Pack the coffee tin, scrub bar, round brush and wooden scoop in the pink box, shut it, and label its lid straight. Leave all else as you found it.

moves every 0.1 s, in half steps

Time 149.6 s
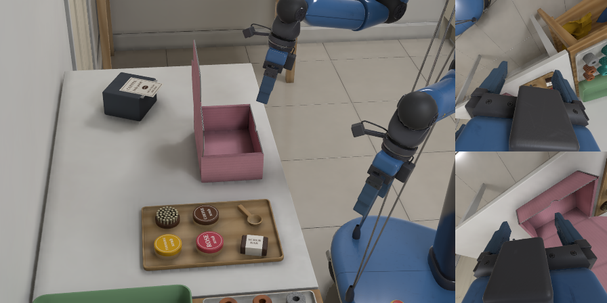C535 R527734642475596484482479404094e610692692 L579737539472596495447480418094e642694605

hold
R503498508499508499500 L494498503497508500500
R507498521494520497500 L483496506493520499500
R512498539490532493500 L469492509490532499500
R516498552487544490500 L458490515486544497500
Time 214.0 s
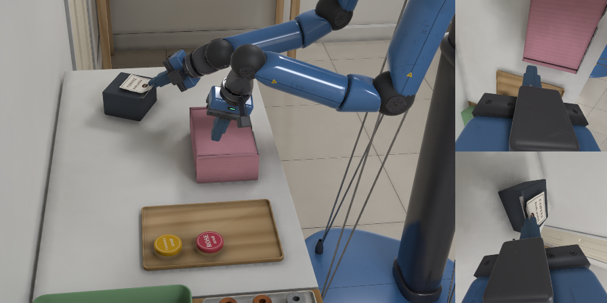C535 R452743671420555526448416517000e573692679 L497732591470594517595528511000e592693580

R493458503
R493454503
R494450501
R500444498500498500500
R511442488500496500500
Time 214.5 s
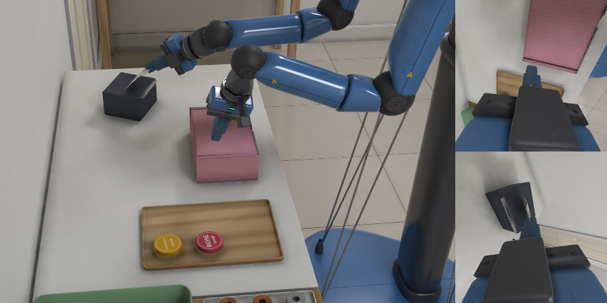C535 R451729671420555526448416516000e574692680 L497732591470594517595528511000e592693580

R537460464500490500500
R562482437500484500500
R579496420500478502500
R585502411500476502500
R587506410500476500500
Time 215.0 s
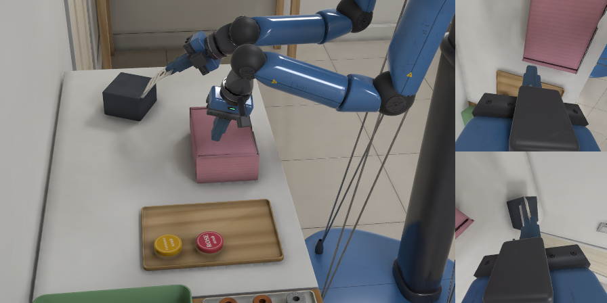C535 R467724654417554513446416508000e588694682 L497732591470594517595528511000e592693580

R587506410500474500500
R585506409500474500500
R585508411500476500500
R577510420500480500500
R568514430498484500500
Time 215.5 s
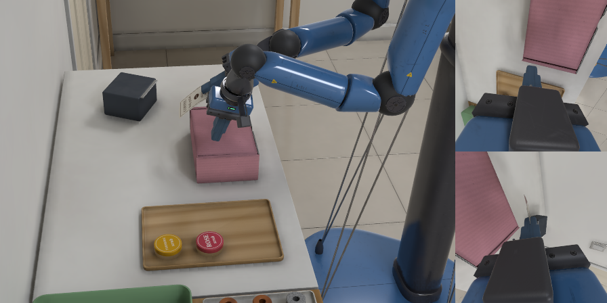C535 R490726630416554495446416496000e598695688 L497732591470594517595528511000e592693580

R554520445498490500500
R541524458
R522516476500498500500
hold
hold
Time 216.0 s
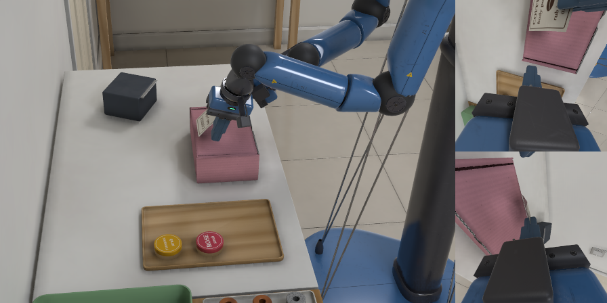C535 R500730621417554490446416494000e598695689 L497732591470594517595528511000e592693580

R500500500
hold
R504502499
R508504500
R512508501
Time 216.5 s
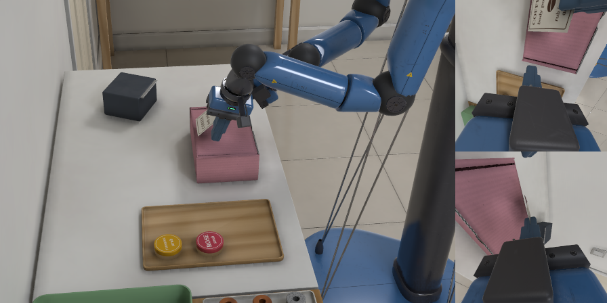C535 R500731621417554490446416494000e599695689 L497732591470594517595528511000e592693580

R514510503
R514512503
R514514501
R514516501
R512516501
